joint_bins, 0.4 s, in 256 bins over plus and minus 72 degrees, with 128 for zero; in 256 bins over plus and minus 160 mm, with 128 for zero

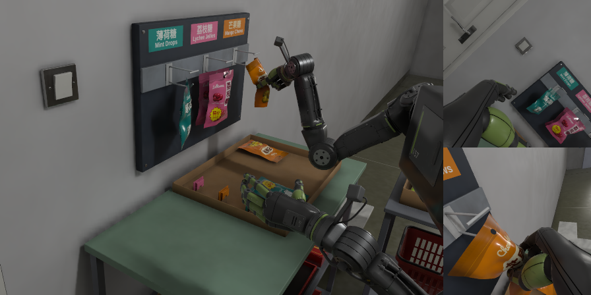R joints 43 12 19 114 -40 -102 73, 489 -512 331, 71 -26 -65, -33 -94 2, 10, tips 15 33 125, 15 73 126, 7 43 72, -10 41 64, -21 39 58. L joints 2 26 1 127 72 -36 55, 457 129 290, 23 -97 2, -97 -23 -10, 96, tips 15 12 123, 21 -106 124, 4 -106 125, -13 -107 122, -28 -104 102. Torso joints 435. Base. Camera 524 874 699, 6 -91 -41, -99 -10 6

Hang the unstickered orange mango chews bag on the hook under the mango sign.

128 127 126 120 122 133 136 20 128 128 128 128 128 128 128 128 128 128 128 128 128 128 128 128 128 128 128 128 128 128 255 128 128 128 128 128 128 128 128 128 128 128 128 128 128 128 128 128 128 128
